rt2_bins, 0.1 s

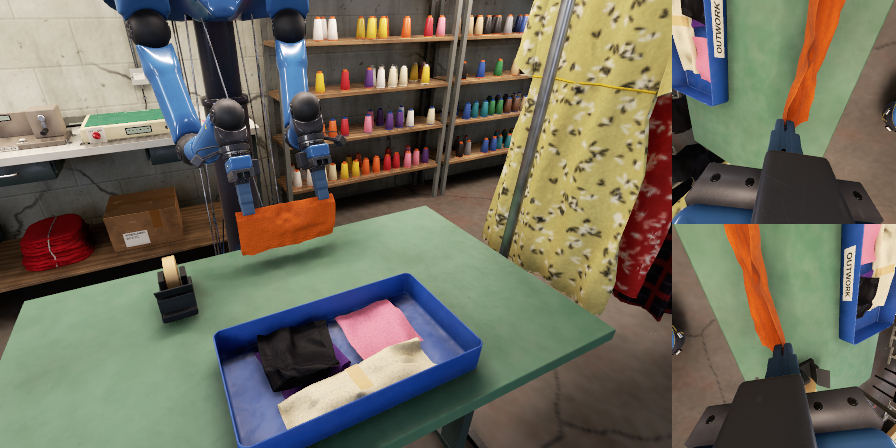R 620 -95 149, 43 0 -90, 90 0 43, 2. L 618 97 149, 43 0 -90, -90 0 -43, 2. Base. Camera 1421 -230 548, -79 36 -49, 42 91 -1

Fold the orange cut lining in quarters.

0 128 128 128 128 128 128 247 128 128 128 128 128 128 247 129 128 128
